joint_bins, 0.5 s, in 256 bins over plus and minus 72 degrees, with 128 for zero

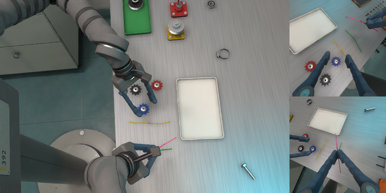R joints 98 37 -118 134 -156 73 71, 450 -69 106, 46 24 -85, 38 -92 -6, 0. L joints 41 49 -57 125 -143 79 -14, 453 95 65, 26 -49 -83, -84 -55 6, 55. Camera 446 -183 959, 1 33 -94, 98 -17 -5

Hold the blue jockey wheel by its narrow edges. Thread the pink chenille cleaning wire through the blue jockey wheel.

128 128 128 128 128 128 128 0 129 128 126 128 126 129 126 112
